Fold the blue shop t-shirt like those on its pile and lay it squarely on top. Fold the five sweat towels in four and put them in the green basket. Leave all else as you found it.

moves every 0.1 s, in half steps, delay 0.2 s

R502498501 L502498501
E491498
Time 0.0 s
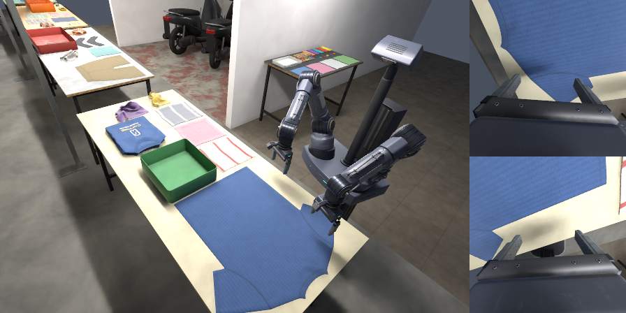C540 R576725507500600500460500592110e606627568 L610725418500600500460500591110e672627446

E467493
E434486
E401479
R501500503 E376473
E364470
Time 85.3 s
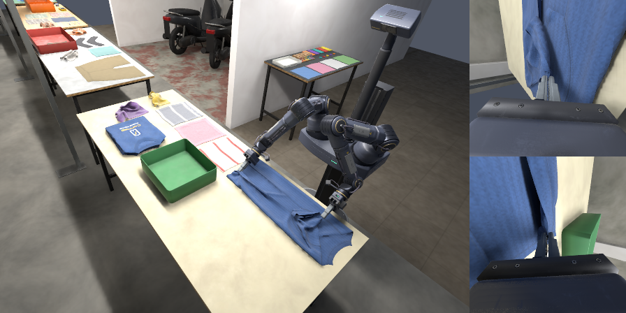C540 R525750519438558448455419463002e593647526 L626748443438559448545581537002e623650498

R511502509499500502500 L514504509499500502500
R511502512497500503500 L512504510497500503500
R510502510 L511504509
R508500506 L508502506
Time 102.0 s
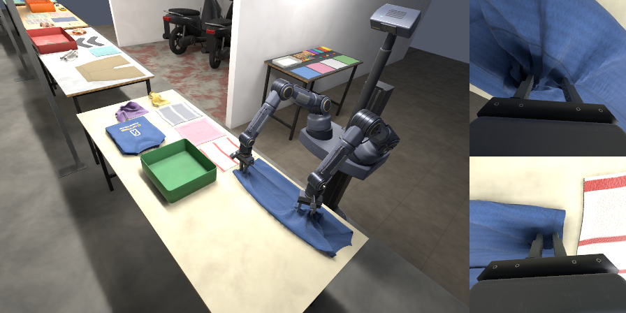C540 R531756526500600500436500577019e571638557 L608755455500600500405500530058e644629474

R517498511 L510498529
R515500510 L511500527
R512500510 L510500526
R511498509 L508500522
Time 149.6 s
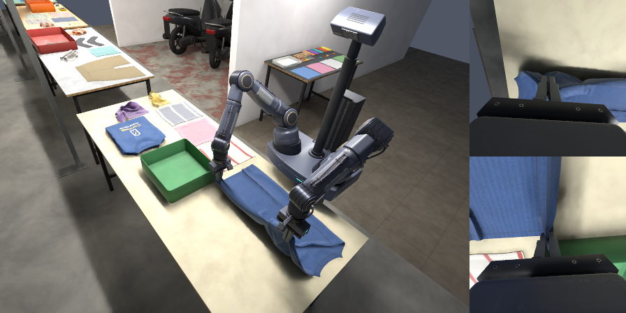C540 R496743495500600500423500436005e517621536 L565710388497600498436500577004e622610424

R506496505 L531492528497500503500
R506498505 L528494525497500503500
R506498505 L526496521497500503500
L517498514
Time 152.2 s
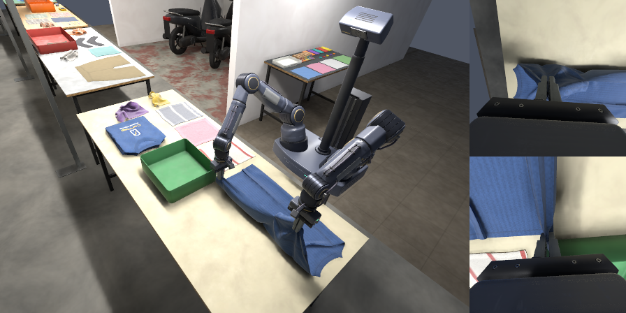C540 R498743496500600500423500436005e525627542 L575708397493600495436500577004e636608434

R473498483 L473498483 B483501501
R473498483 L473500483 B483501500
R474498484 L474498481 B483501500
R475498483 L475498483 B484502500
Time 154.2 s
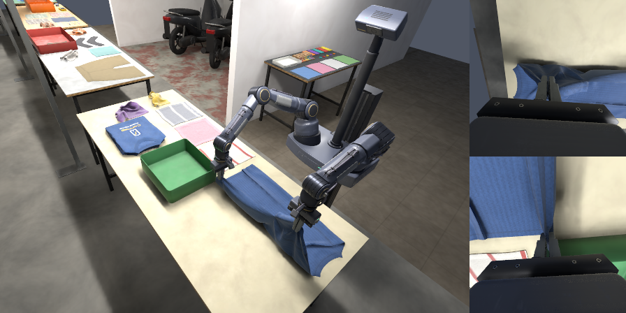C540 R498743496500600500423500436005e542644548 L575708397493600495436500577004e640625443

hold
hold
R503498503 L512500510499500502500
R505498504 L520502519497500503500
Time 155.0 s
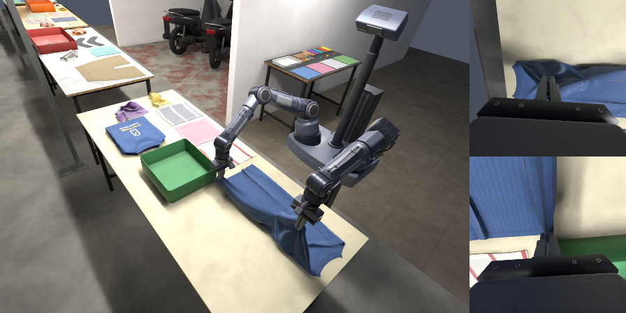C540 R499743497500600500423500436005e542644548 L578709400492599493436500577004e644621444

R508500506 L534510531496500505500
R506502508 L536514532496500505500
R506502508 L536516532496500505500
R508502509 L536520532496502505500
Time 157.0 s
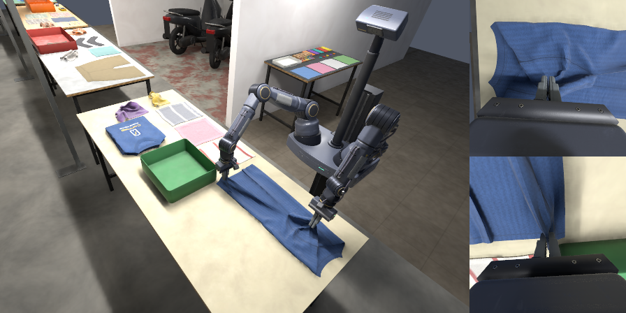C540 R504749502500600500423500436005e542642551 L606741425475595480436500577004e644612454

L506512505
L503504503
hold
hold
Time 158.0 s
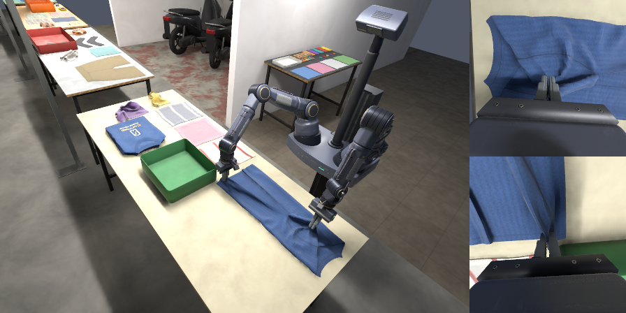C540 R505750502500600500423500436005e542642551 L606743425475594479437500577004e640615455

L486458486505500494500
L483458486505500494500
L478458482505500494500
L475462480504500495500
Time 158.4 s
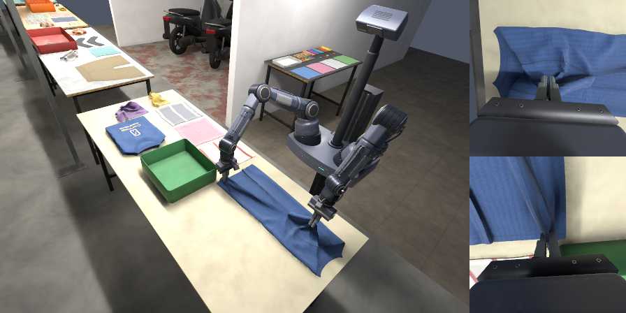C540 R505750502500600500423500436005e542642551 L603736422479596483437500577004e649611452

L473462476503500497500
L472460474503500497500
L472460474
L469458475503500497500
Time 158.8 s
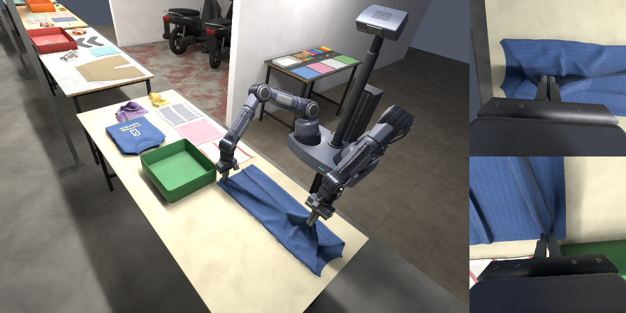C540 R505750502500600500423500436005e542642551 L598727418482597485437500577004e654611450

L470458473
L469458472503500497500
L470458473503500497500
L469458475504500495500
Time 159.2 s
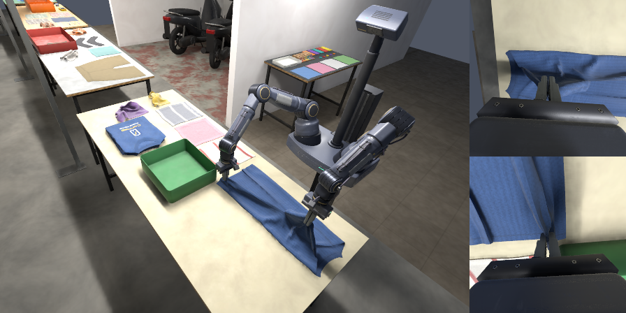C540 R505750502500600500423500436005e542642551 L591719412484598487437500577004e654611449

L469460475
L469458475501500496500
L470458473501500496500
L472464474503500497500
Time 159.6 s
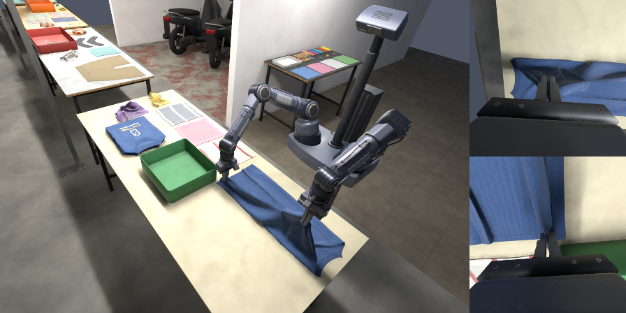C540 R505750502500600500423500436005e542642551 L584710406487599490437500577004e652614448

L470482473
L468502469
L468514469
L469518472
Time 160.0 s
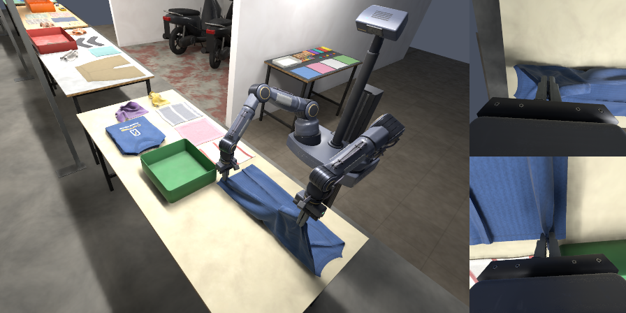C540 R505750502500600500423500436005e542642551 L578705400489599491437500577004e647618446

L470518473
L470516473
L472514474
L476512478
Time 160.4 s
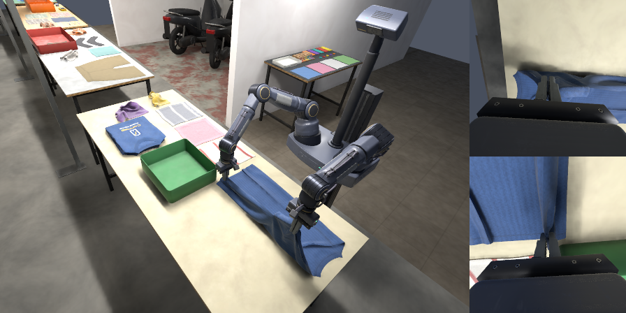C540 R505750502500600500423500436005e542642551 L571709393489599491437500577004e640626443

L489508488
L498502496
hold
hold
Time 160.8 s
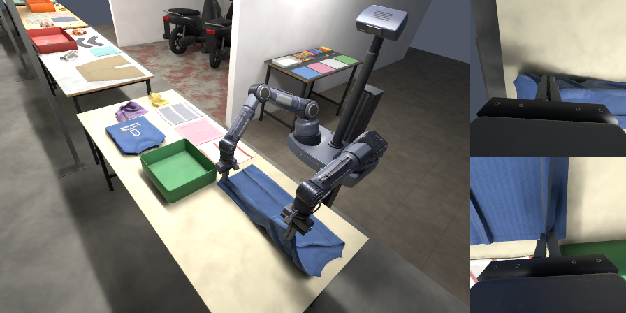C540 R505750502500600500423500436005e542642551 L566711389489599491437500577004e634634441

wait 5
L512496510
L522494520499500502500
L530492527
L531494528497500503500
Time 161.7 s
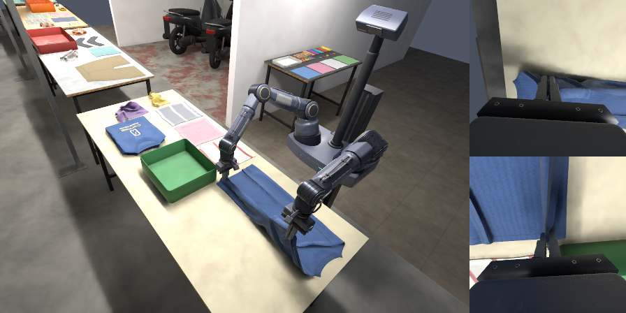C540 R505750502500600500423500436005e542642551 L568711390488599491437500577004e635633441

L530500527497500503500e530468504
L528508526497500503500e529474503
L528518523496500505500e523480503
L528528523495498506500
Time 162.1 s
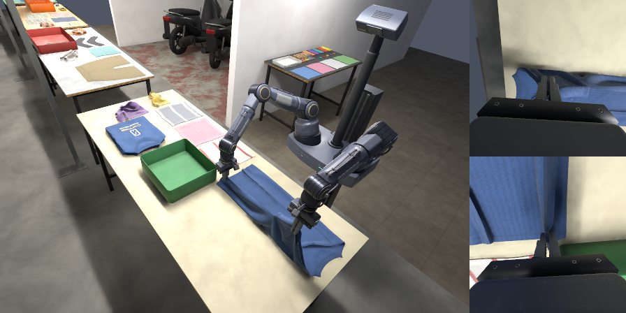C540 R505750502500600500423500436005e542642551 L574711396486598489437500577004e642624443

L528532523495500506500
L528532526496500505500
L529534524496500505500
L529536524495500506500
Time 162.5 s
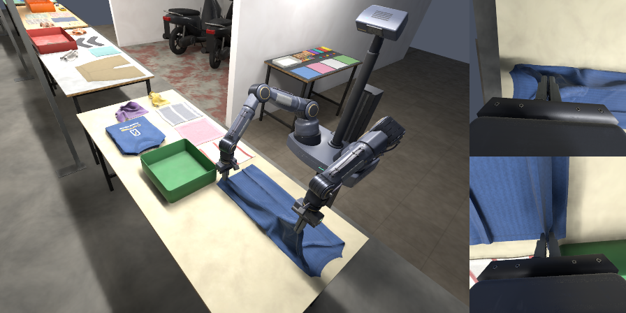C540 R505750502500600500423500436005e542642551 L579717401482597485437500577004e647619444

L529534524495500506500
L528534526495500506500
L528534526495500506500
L528534526495500506500
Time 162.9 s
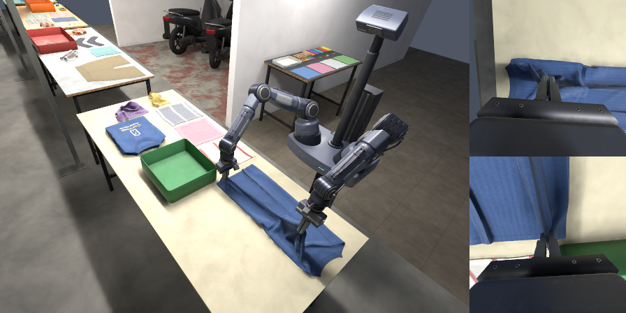C540 R505750502500600500423500436005e542642551 L585725406478596482436500577004e649617445

L528534526495500506500
L529534524495500506500
L528532523495500506500
L525530523495500506500
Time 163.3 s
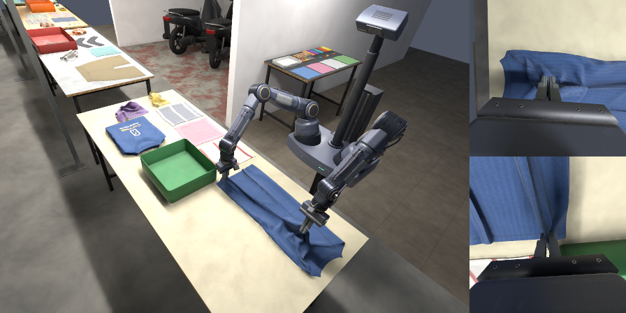C540 R505750502500600500423500436005e542642551 L591732411474594478436500577004e649615447

L524530522496500505500
L525528520496500505500
L525528520495500503500
L523526519495500503500
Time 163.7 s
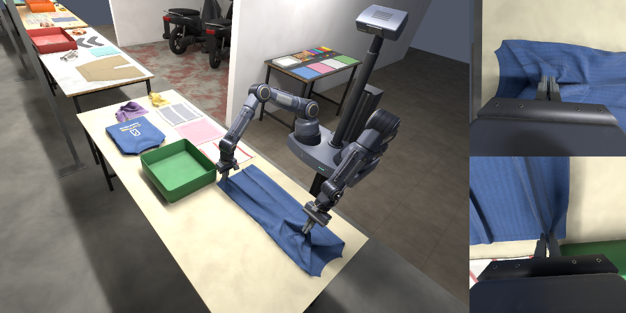C540 R505750502500600500423500436005e542642551 L595738415470592476437500577004e644615450

L520524516496500505500
L519520515496500505500
L512510510
L506504505
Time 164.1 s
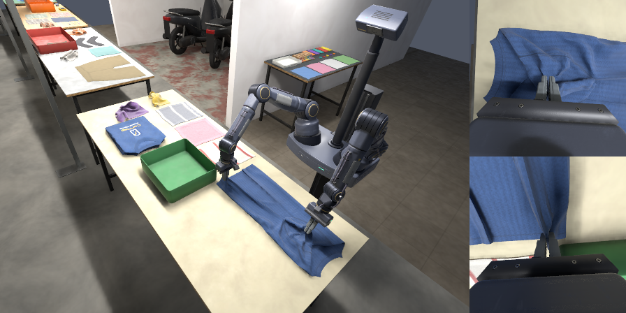C540 R505750502500600500423500436005e542642551 L600745419467590473437500577004e636617455

hold
hold
hold
hold
hold
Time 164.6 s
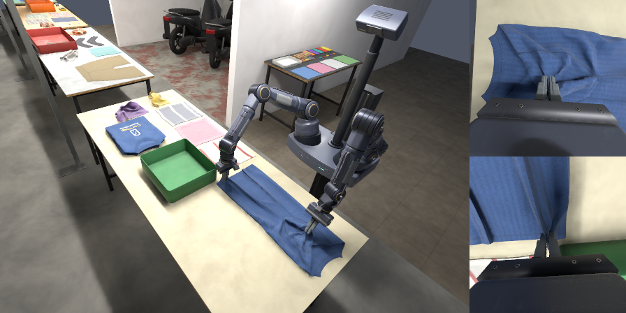C540 R505750502500600500423500436005e542642551 L601746420466590472437500577004e634618456

R502500501 L505502504497500503500
R503502503 L508504509495500506500
R503504503 L510506510494500508500
R503504503 L511506509494500508500
L511504509494500508500
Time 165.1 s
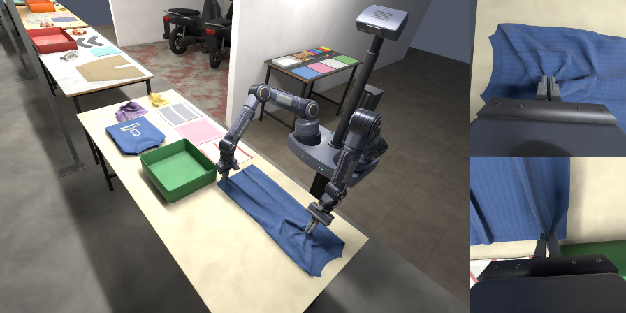C540 R505750502500600500423500436005e542642551 L602747421464588470437500577004e632619457

R503502503 L511504509494500508500
R503502503 L511504509494498508500
R503504503 L511506509494498508500e477518510
R503504503 L511506509494500508500e477522507
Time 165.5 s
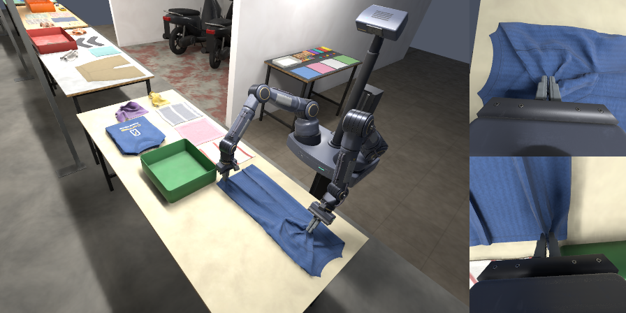C540 R505751502500600500423500436005e542642551 L604748423459585466437500577004e627622460

L511504506495500506500e481520505
R504500501 L506502505496500505500
L503500503499500502500
hold
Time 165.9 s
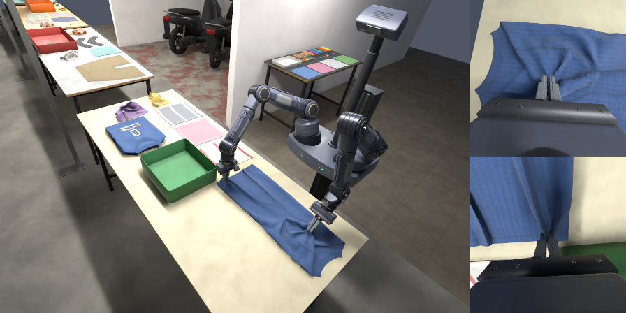C540 R505752503500600500423500436005e542643551 L605749424455581463436500577004e623625461

hold
R500498500
R500498500500500500540 L502500501500500500540
R502498501500500500540
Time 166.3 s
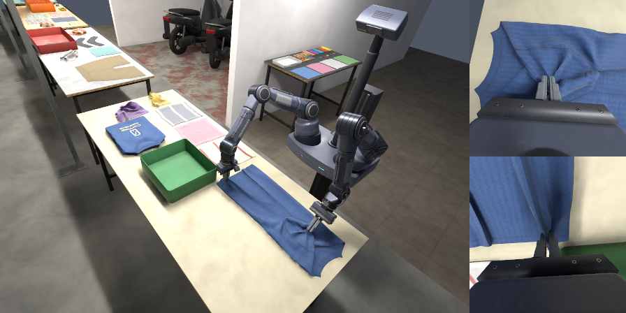C540 R506752503500600500423500436005e542643551 L606749424455581462436500577004e622626461

R502498501500500500540
R502498501500500500540
R502498501500500500530
hold
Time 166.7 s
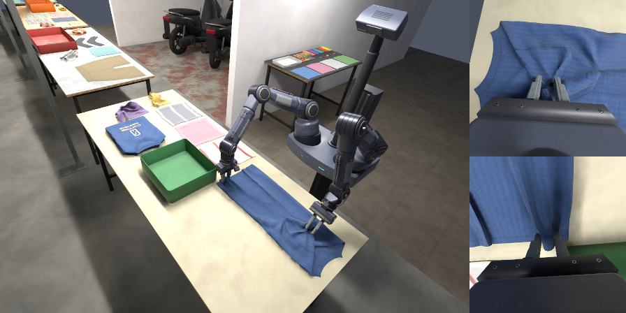C540 R505752503500600500423500436033e542643551 L606749424455581462436500577032e622626461

hold
hold
hold
hold
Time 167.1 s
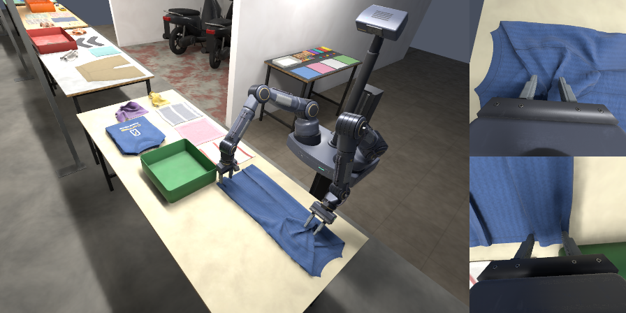C540 R505752503500600500423500436056e542643551 L606749424455581462436500577044e622626461

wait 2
R506498502 L506498505
R509498505 L511498509501500498500
R508498506 L516500513503500497500
R509500508 L517500514503500497500
R511500509 L517498514503500497500
R512496510 L518498512503500497500
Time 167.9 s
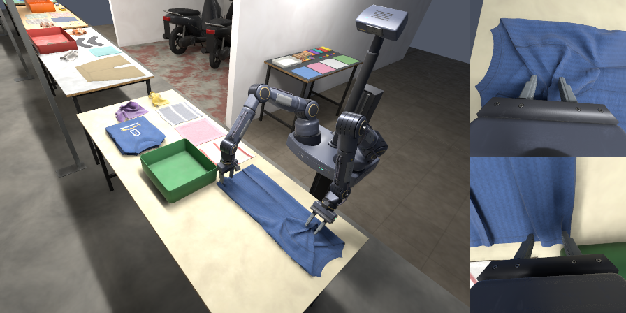C540 R506752503500600500423500436056e542642551 L607749426456582463436500577044e622625462

R514494511 L521498515503500497500
R514494511 L523496516504500495500
R517492511 L523494519506500492500
R518488512500500500497 L526492519509500489500
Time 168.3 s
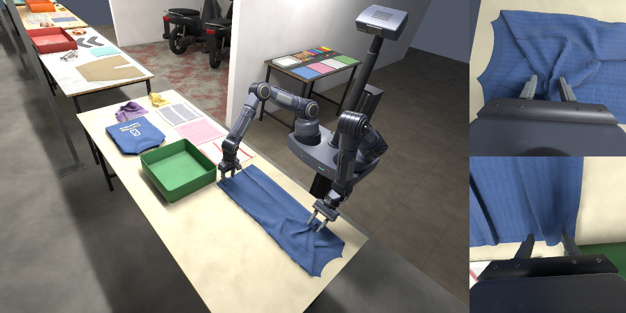C540 R508752505500600500423500436056e542640552 L611749429458583465436500577044e623624462

R520482516 L529490518513500484500
R522480518 L530486517514500483500
R528476520 L529482516515500481500
R531474522500502500496 L528478513515500481500
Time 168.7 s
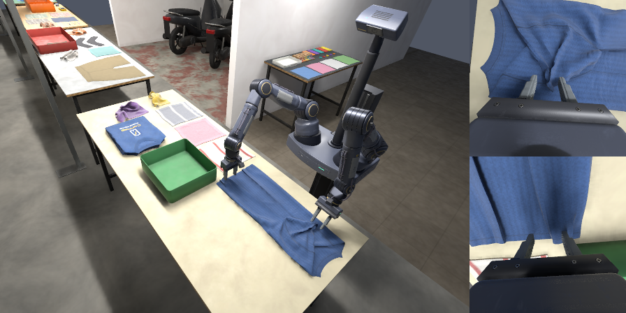C540 R512750508500600500423500436053e544636554 L616748433464589470436500577044e628619462

R533470526500506500500 L527474504514500483500
R536468529500512500500 L526470500514500483500
R539468532500524500500 L523466493514500483500
R542466534500534500497 L521462486514500483500
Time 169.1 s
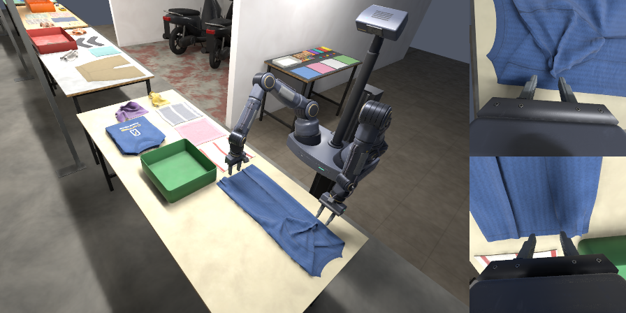C540 R518745513500600500422500438049e547629558 L622744435477595480436500577044e642611459

R542466534500536500500 L518460481513500484500
R542468534500534500500 L517460483511500486500
R539470534501532498500 L514462483511500486500
R538470533501530498500 L513464484510500488500e536500491
